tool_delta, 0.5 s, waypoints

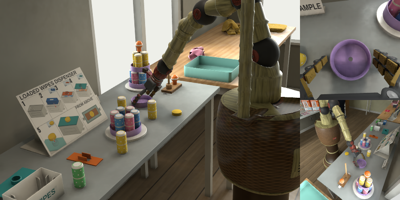R -92 877 2051, -50 80 35, 58 0 82, 132. Camera 901, -2 39 92, 100 5 0

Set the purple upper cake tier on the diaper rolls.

R500500501500500500481
